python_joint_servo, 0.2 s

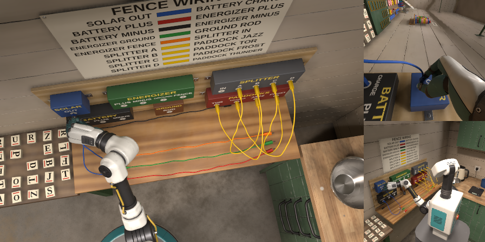R joints 32 0 105 50 -68 -87, 634 -85 250, 88 19 -44, -2 93 37, 0, tips 18 37 124, 16 58 125, 7 45 63, -11 43 56, -22 42 51. Torso joints 428. Base. Camera 245 -340 1293, 26 -8 -96, -29 -96 0
arm.servo_j([0.565, 0.002, 1.837, 0.874, -1.185, -1.518])
arm.gripper.move(0.000)
arm.move_thumb(0.018, 0.037, 0.124)
arm.move_index(0.016, 0.058, 0.125)
arm.move_middle(0.007, 0.045, 0.063)
arm.move_ring(-0.011, 0.043, 0.056)
arm.move_little(-0.022, 0.042, 0.051)
torso.move(0.428)
base.move(0.000, 0.000, 0.000)

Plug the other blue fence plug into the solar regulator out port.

arm.servo_j([0.586, 0.002, 1.797, 0.872, -1.167, -1.530])
arm.move_thumb(0.019, 0.073, 0.106)
arm.move_index(0.024, 0.022, 0.105)
arm.move_little(-0.021, 0.041, 0.051)
